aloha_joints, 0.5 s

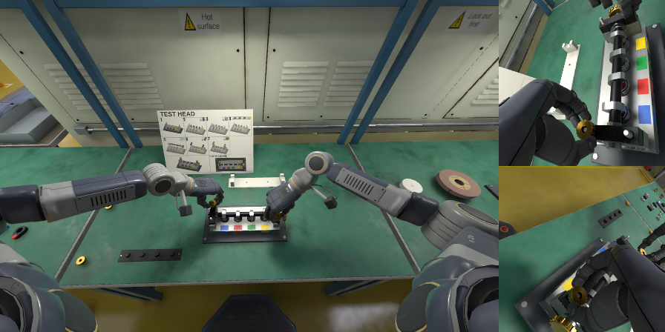R joints 48 65 -96 90 101 -72 -75, 395 -106 122, 0 0 -100, -37 93 0, 18, tips 15 30 124, 24 63 125, 6 64 124, -10 41 58, -21 41 53. L joints 53 83 -115 101 85 -30 -11, 449 126 121, -1 0 -100, -53 85 1, 18, tips 17 -30 123, 23 -64 124, 5 -63 125, -10 -40 59, -21 -40 54. Torso joints 653. Base. Camera 112 -2 711, 66 -1 -75, -2 -100 0
[0.931, 1.443, -2.014, 1.761, 1.477, -0.532, -0.200, 0.18, 0.017, -0.030, 0.123, 0.023, -0.064, 0.124, 0.005, -0.063, 0.125, -0.010, -0.040, 0.059, -0.021, -0.040, 0.054, 0.845, 1.137, -1.673, 1.575, 1.757, -1.263, -1.303, 0.19, 0.015, 0.030, 0.124, 0.024, 0.063, 0.125, 0.006, 0.064, 0.124, -0.010, 0.041, 0.058, -0.021, 0.041, 0.053, 0.653, 0.000, 0.000, 0.000]

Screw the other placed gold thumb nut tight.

[0.836, 1.273, -1.759, 1.460, 1.905, -1.065, -1.233, 0.03, 0.016, -0.047, 0.118, 0.023, -0.057, 0.122, 0.006, -0.054, 0.121, -0.010, -0.041, 0.057, -0.022, -0.042, 0.051, 1.091, 1.052, -1.775, 1.863, 1.330, -0.971, -0.538, 0.04, 0.017, 0.048, 0.118, 0.023, 0.055, 0.123, 0.006, 0.057, 0.121, -0.011, 0.044, 0.055, -0.021, 0.042, 0.051, 0.651, 0.000, 0.000, 0.000]
